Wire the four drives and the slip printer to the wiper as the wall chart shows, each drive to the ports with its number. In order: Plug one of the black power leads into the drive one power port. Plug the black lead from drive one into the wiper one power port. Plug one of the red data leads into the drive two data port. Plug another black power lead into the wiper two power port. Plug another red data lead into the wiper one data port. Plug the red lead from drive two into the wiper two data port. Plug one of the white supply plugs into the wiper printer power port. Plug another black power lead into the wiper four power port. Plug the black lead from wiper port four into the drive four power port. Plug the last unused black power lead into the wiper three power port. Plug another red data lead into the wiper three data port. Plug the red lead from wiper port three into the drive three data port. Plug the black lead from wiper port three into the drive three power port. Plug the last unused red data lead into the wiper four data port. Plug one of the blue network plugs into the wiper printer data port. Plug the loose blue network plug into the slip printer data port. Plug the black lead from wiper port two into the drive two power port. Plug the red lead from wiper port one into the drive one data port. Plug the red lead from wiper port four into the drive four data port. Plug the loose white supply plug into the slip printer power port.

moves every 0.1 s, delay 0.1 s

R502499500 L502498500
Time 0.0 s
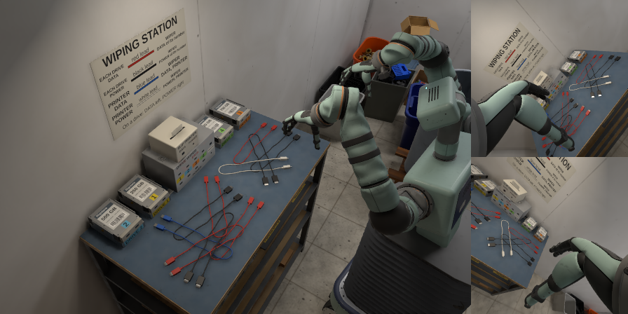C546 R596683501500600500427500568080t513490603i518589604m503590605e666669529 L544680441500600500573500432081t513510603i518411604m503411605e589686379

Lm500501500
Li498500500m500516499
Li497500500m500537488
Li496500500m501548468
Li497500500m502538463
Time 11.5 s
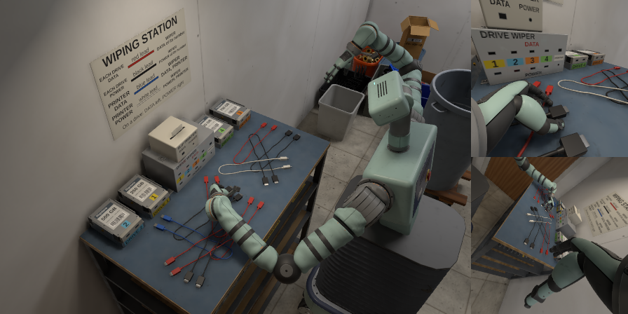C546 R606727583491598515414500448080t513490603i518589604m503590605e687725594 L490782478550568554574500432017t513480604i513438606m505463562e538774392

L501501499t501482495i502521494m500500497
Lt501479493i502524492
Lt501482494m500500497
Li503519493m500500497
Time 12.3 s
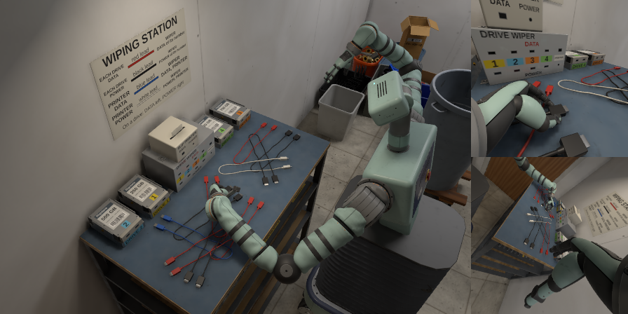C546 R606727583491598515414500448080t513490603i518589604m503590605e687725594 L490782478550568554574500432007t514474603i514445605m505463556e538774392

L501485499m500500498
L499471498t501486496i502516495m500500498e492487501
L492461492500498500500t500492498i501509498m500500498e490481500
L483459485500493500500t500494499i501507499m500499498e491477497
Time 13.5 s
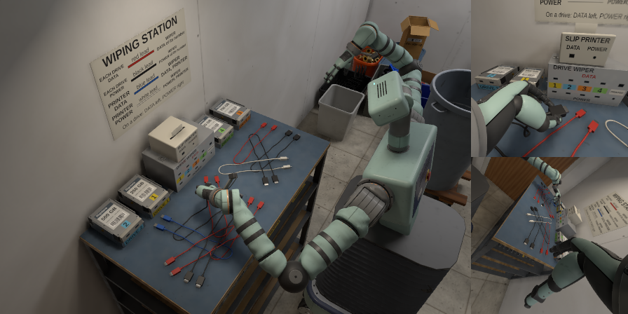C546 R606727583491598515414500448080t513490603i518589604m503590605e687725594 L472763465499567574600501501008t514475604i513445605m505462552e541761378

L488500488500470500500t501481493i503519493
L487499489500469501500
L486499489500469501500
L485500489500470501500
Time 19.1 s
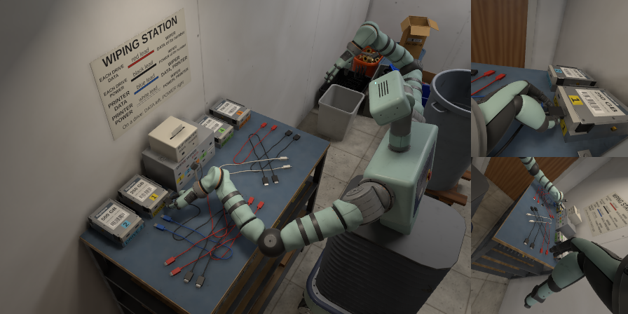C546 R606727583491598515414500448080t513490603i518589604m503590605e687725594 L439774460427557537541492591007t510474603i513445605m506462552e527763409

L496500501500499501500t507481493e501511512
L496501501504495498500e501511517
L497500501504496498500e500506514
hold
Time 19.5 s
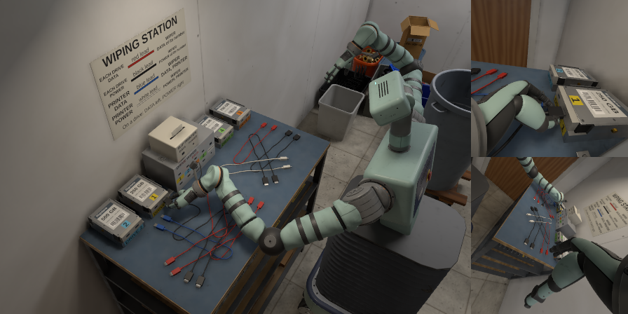C546 R606727583491598515414500448080t513490603i518589604m503590605e687725594 L439773460426557536537490592007t510474603i513445605m506462552e528767413

hold
Lt508481493
Lt509477491i504523491
L496500501499501499500t510466482i507533482m500500501
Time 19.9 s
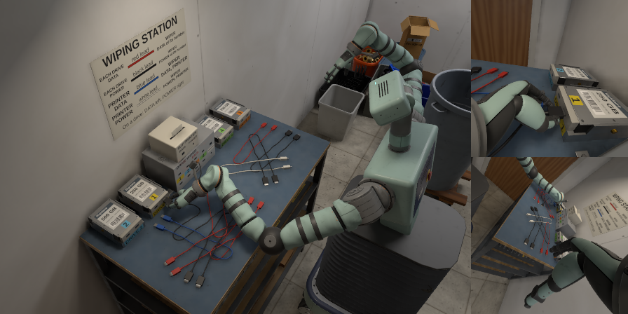C546 R606727583491598515414500448080t513490603i518589604m503590605e687725594 L439773460426557536537490592007t510474603i513445605m506462552e528768413

L495500501498502498500t510465480i507534481e499500506
L495500500498502498500t511464479i508535480e499502507
L495500501499501498500e499503509
L494500502502498497500e500504515
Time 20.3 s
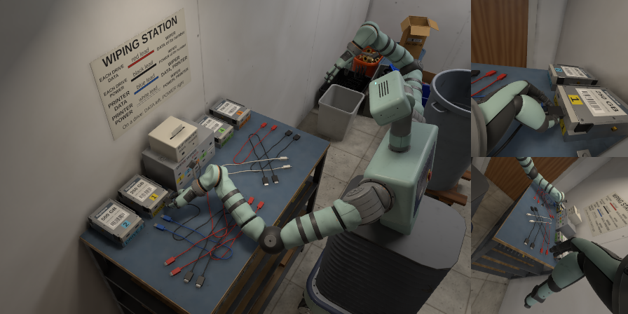C546 R606727583491598515414500448080t513490603i518589604m503590605e687725594 L439773460429560536539491592006t510473603i513445605m506462553e528769415

L493501503505496497500e500505521
L493503504501498500500t508465481i508536479m500500499e501506516
L493503504496502502500e502505511
L492503504499500500500e502505514
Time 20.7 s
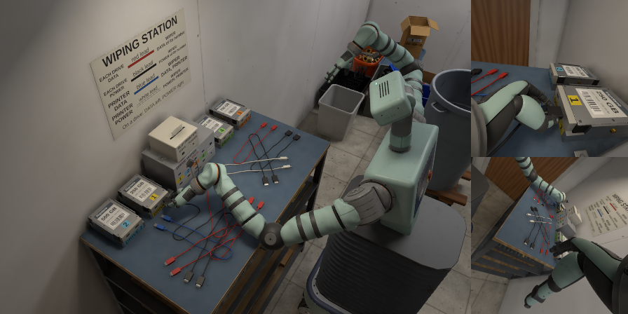C546 R606727583491598515414500448080t513490603i518589604m503590605e686725594 L437773461429561535538491592006t507473603i513446605m506462552e529771420

L495502503504496498500e502505518
L499499499500500500500
R499500500
hold
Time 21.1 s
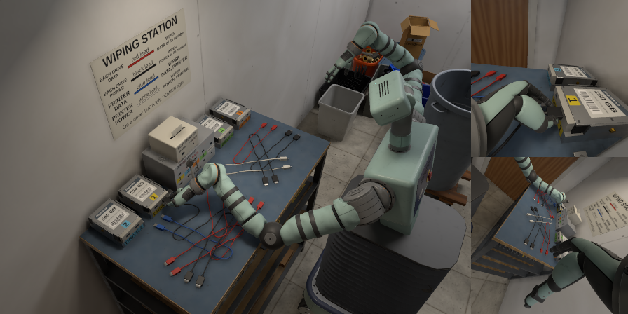C546 R606727583491598515414500448080t513490603i518589604m503590605e687725594 L438773461429561535538491592006t507473603i513446605m506462552e529772421

L499500500
hold
L499500500
Le497494495
Le496490492
L499499499e497490494
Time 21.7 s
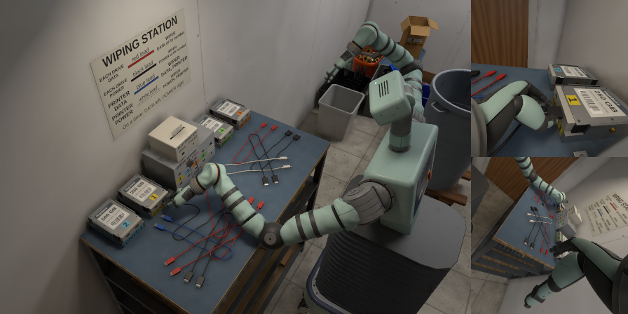C546 R606727583491598515414500448080t513490603i518589604m503590605e687725594 L437773461429561535538491592006t507473603i513446605m506462552e528770418

L500499499e501503504
hold
L500500499499502500500
L501499498497506501500e503505497
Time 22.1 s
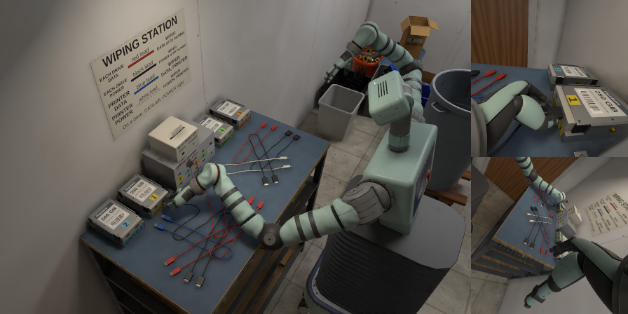C546 R606727583491598515414500448080t513490603i518589604m503590605e687725594 L438773461429561535538491592006t508473603i513446605m506462552e528771418

L502499497496508502500
L502499496496509502500t509466482i507533482
L502498496497507502500t507471487i505528487
Lt507468484i506530485
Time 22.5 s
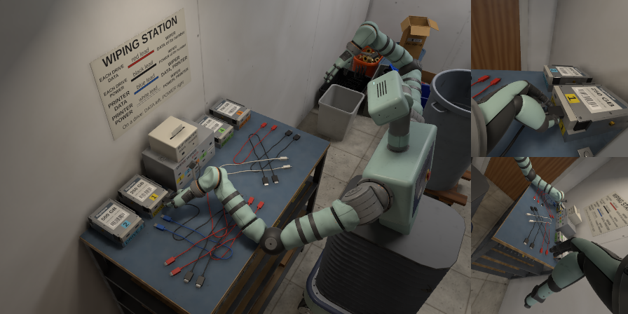C546 R605727583491598515414500448080t513490603i518589604m503590605e687725594 L438773460432561540549497587007t511474604i513446605m506462552e530772414

L502498498500501500500t507464481i507534482
Lt506462479i507535480
hold
Lt506463479e498495498
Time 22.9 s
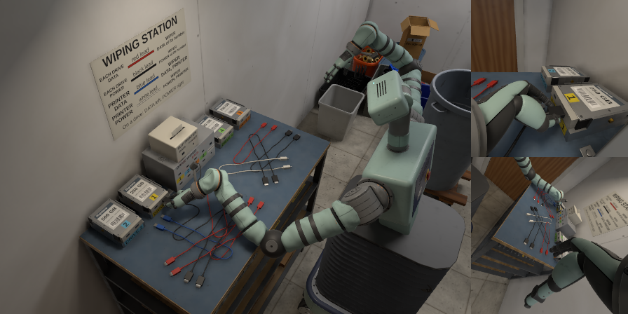C546 R605727583491598515414500448080t513490603i518589604m503590605e687725594 L438773460432561541550498586007t512474604i513446605m506462552e530772413

Le495485490
Le492477485
Le492473485
Le493471487
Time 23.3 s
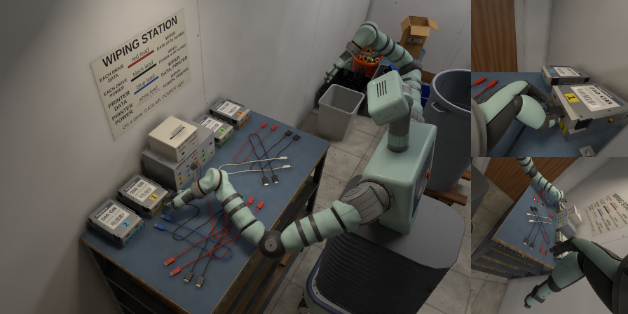C546 R605727583491598515414500448080t513490603i518589604m503590605e687725594 L438773460432561541550498586007t512474604i513446605m506462552e527764408

Le494474491
hold
hold
Lt505463479i507535479
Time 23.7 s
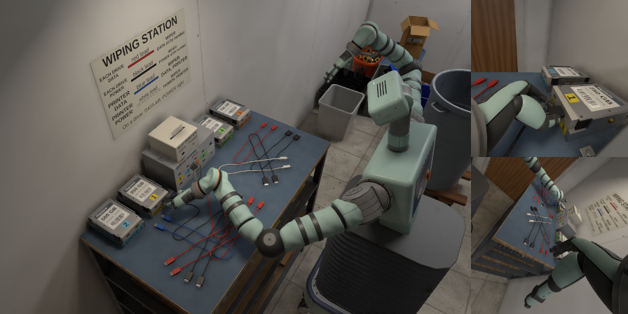C546 R605727583491598515414500448080t513490603i518589604m503590605e687725594 L438773460432561541550498586007t512474604i513446605m506462552e526757405

hold
hold
L503498497t502478491i503522491
L503497496t501498500i500502500
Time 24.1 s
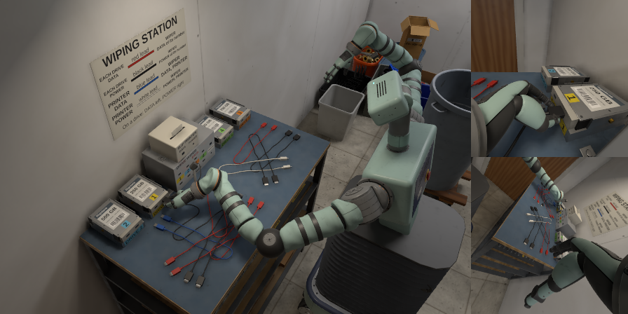C546 R605727583491598515414500448080t513490603i518589604m503590605e687725594 L438773460432561541550497586007t511474604i516446605m506462552e526757405

Lt500501500i497499500
L503496497t501503500i492494500e501504501
L506489491t501503500i496494500e503508497
L509481483t501504500i499495500e506510492
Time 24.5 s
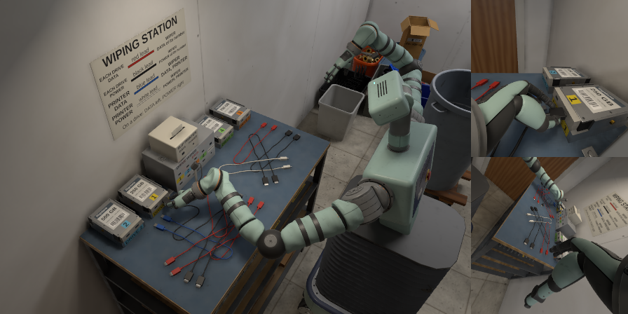C546 R606727583491598515414500448080t513490603i518589604m503590605e687725594 L440771458432561541550497586009t512475604i514445605m506462552e527759403

L514472476t501508500i499493500m500501503e508511488
L517466473i499496500m500501505e508512489
L515469476t500505500i499497500m500500506e507512494
L511477481t500502501m500500505e504509499
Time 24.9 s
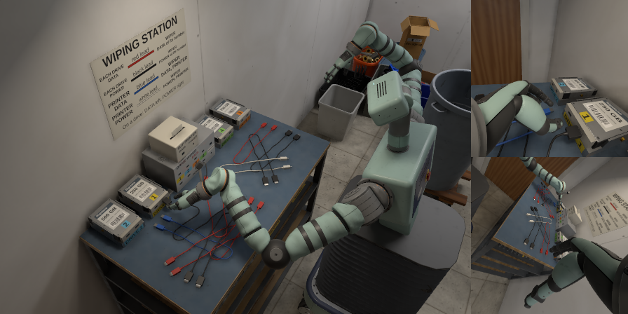C546 R606727583491598515414500448080t513490603i518589604m503590605e687725594 L446758447433561542551497586018t512482604i513440605m506463556e530763398

L506487489m500500505e502505501
hold
Lm500500503
hold
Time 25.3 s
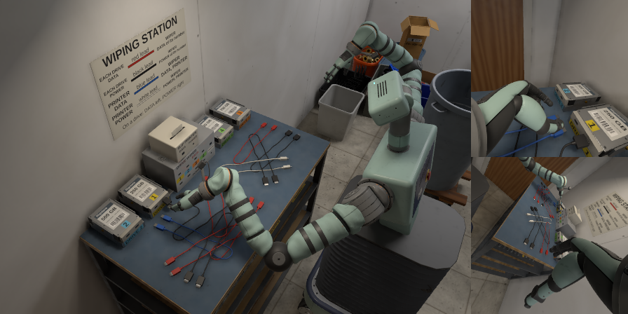C546 R605727583491598515414500448080t513490603i518589604m503590605e687725594 L447755445433561541550497586019t512483605i513439605m506463561e531765398

L501497500t501501500i500498500
L501490499
L502484499
L502482499
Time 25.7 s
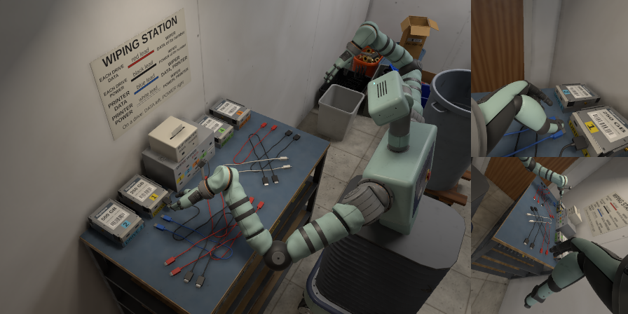C546 R606727583491598515414500448080t513490603i518589604m503590605e687725594 L447751445432561541550497586021t513484605i513437605m506463562e530764398

L502483499
L502489499
L501496499
hold
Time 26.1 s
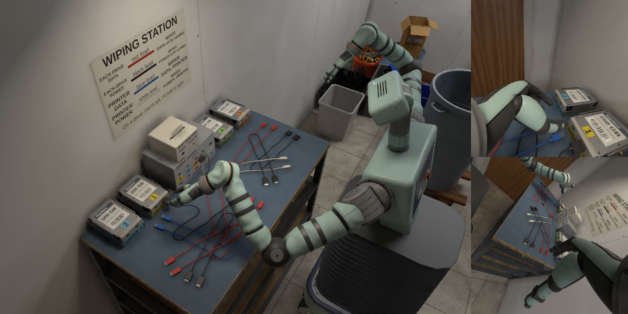C546 R606727583491598515414500448080t513490603i518589604m503590605e687725594 L447748444432561541550497586021t513484605i513437605m506463562e529762399

hold
B499500500
B490499500
B476499500
B465498500
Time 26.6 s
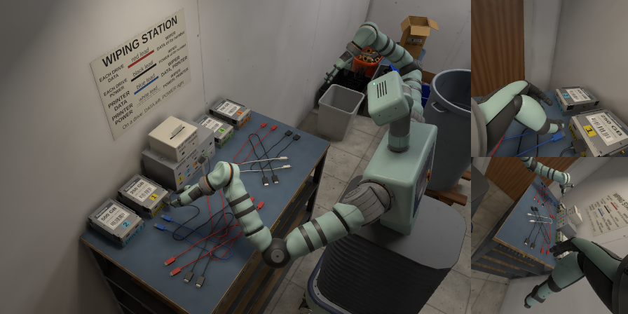C546 R610727580492599515414501448080t513490603i518589604m503590605e691725591 L452749442433562541550498586021t513484605i513437605m506463562e534762397

B463498500
B471499500
B486499499
hold
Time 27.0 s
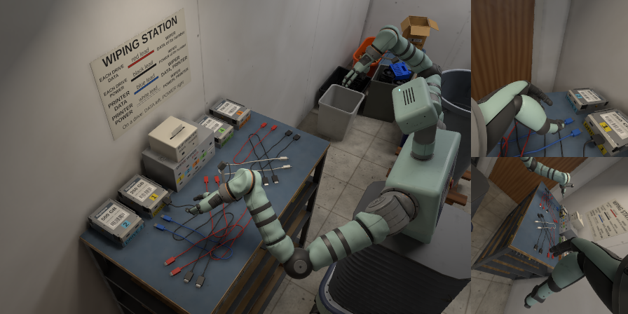C546 R623726573490598516414500449080t513490603i518589604m503590605e701725585 L464746434432560542550497586021t513484605i513437605m506463562e544762391

hold
hold
hold
hold
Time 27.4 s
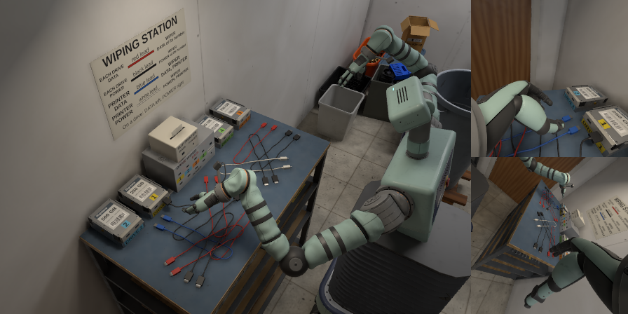C546 R620727575491598515414500449080t513490603i518589604m503590605e701725585 L461748437433561541551497586021t513484605i513437605m506463562e544762391

hold
hold
hold
hold
